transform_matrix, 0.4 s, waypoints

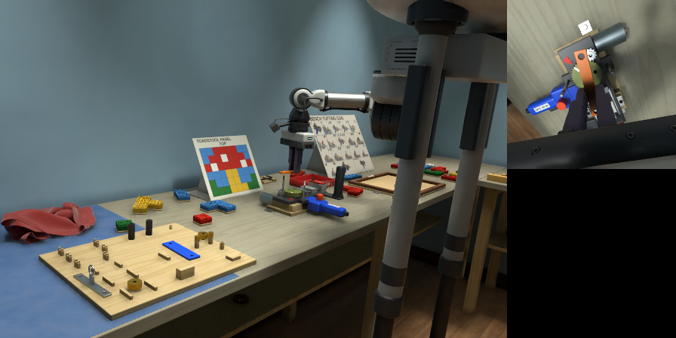R 609 -79 133, 0 1 -100, 99 -12 0, 13. Base. Camera -254 925 397, 71 -68 -20, -68 -73 7
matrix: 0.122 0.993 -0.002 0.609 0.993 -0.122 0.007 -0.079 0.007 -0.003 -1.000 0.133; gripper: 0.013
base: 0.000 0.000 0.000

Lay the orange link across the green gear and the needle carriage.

matrix: 0.140 0.990 0.001 0.612 0.990 -0.140 -0.004 -0.122 -0.004 0.001 -1.000 0.106; gripper: 0.000
